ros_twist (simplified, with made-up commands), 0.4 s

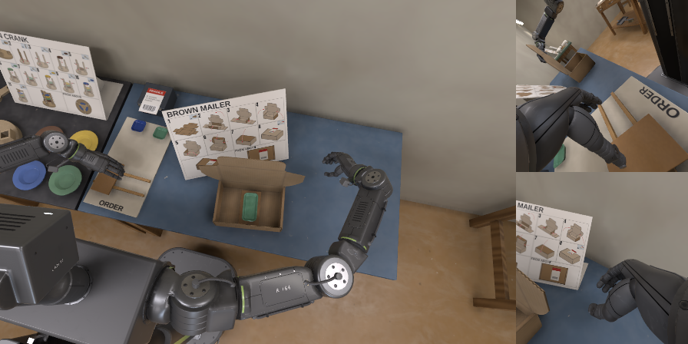R 548 -461 191, -7 50 -86, 97 25 7, 28, tips 13 19 104, 18 60 105, 4 60 105, -10 60 103, -23 62 92. L 367 290 98, 2 0 -100, 6 100 0, 81, tips 13 11 103, 18 -89 104, 3 -90 105, -11 -90 102, -24 -88 86. Base. Camera 133 -323 1098, 35 8 -93, 25 -97 1

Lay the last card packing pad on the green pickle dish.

right_twist: {linear: {x: 0.000, y: 0.001, z: 0.000}, angular: {x: 0.00, y: 0.00, z: 0.00}}
right_gripper: {position: 0.028}
right_thumb: {thumb_x: 0.000, thumb_y: 0.000, thumb_z: 0.000}
right_index: {index_x: 0.000, index_y: 0.000, index_z: 0.000}
right_middle: {middle_x: 0.000, middle_y: 0.000, middle_z: 0.000}
right_ring: {ring_x: 0.000, ring_y: 0.000, ring_z: 0.000}
right_little: {little_x: 0.000, little_y: 0.000, little_z: 0.000}
left_twist: {linear: {x: 0.000, y: 0.016, z: -0.001}, angular: {x: -0.02, y: 0.01, z: -0.01}}
left_gripper: {position: 0.081}
left_thumb: {thumb_x: 0.000, thumb_y: 0.000, thumb_z: 0.000}
left_index: {index_x: 0.000, index_y: 0.000, index_z: 0.000}
left_middle: {middle_x: 0.000, middle_y: 0.000, middle_z: 0.000}
left_ring: {ring_x: 0.000, ring_y: 0.000, ring_z: 0.000}
left_little: {little_x: 0.000, little_y: 0.000, little_z: 0.000}
cmd_vel: {linear: {x: 0.000, y: 0.000}, angular: {z: 0.000}}
